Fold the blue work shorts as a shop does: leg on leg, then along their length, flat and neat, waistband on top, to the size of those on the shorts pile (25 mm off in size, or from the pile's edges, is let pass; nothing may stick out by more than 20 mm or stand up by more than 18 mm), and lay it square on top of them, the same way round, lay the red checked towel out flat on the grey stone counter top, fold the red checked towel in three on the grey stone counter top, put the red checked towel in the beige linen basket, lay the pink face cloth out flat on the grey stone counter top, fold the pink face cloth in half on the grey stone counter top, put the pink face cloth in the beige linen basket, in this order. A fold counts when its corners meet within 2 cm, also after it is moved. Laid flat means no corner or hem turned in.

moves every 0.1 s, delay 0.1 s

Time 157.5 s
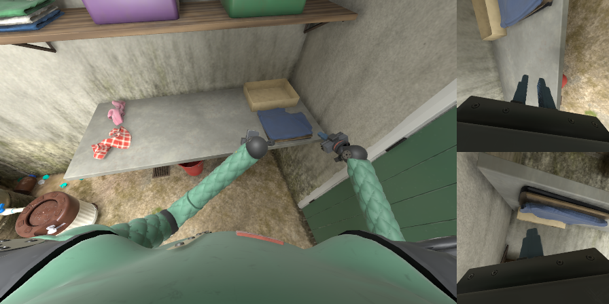C554 R626656393482538591417544465000e637655218 L524652380496568573482572433023e431674283 E500555

R501497506503493483500 L478495501495498504500e495496510
R500497507503493483500 L477494502495498504504
R500497509503493483500 L475494502495502506500
R501498511502494484500 L473494502494506507500
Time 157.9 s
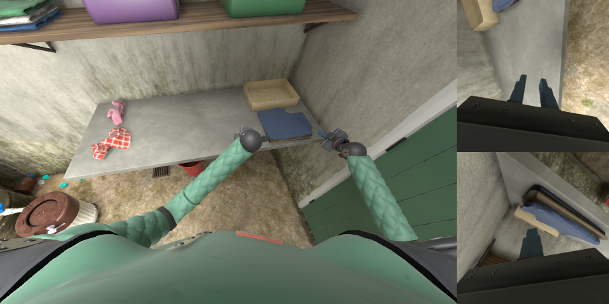C554 R627656395482540590433562460000e646648221 L516650381491572568480566427027e428673286 E500555

R501498517502494484500 L468494503493510508500e472491515
R500500522502494484500 L465494503493513509506e465488517
R499500527503494484500 L463493505493514509500e463487516
R499500530503494484500 L464494505493514509500e465486515
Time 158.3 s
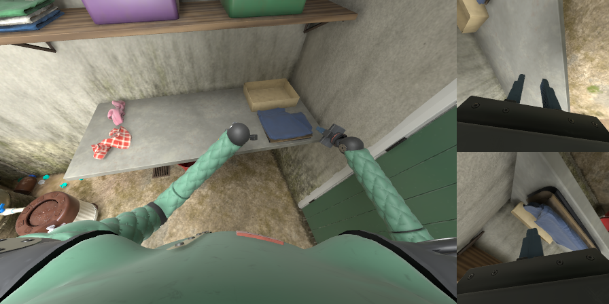C554 R628656402484541590455578456000e653642229 L503648383489577563465556425033e416670291 E500555

R499500533503494484500 L465494504493515510500e465485514
R498500533502494485500 L466493503493515510506e466484514
R498500533502493485500 L466494503492515509500e466482513
R498500532502494485500 L467495503492515509500e467482512
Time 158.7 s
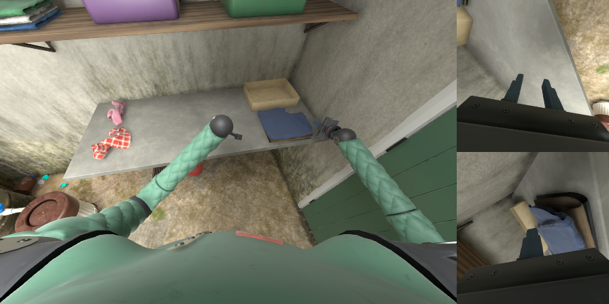C555 R628657415485541590479587456000e657638243 L489646385491582557442542430039e400663296 E500555

R497500530502495488500 L468496502493514509500e469482510
R496501530502497491500 L468496502494515508505e468481508
R496500531501499494500 L468496502494515507500e467480506
R495501532 L467497502493516507500
